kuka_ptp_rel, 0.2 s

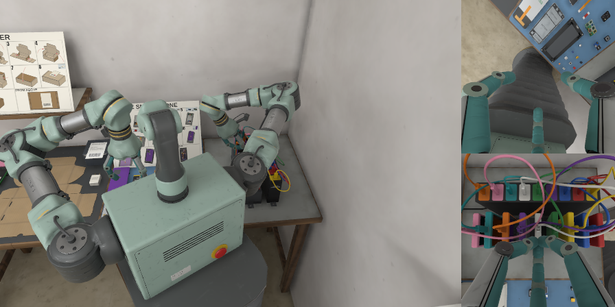R joints 109 61 -119 115 -141 132 60, 375 -441 197, -23 -44 -87, -57 78 -25, 0, tips 0 -8 146, 7 3 147, -6 4 147. L joints 96 12 -63 125 -123 140 21, 309 23 339, 0 0 -100, 74 -67 0, 81, tips 0 48 146, 42 -24 146, -42 -25 147. Torso joints 419. Base. Camera -411 144 1002, 62 -43 -66, -55 -83 2

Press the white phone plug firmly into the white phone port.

R: PTP_REL {A1 2.52, A2 -0.02, A3 -0.53, A4 0.46, A5 0.36, A6 1.88, A7 -1.43}
L: GRIP(81.3)
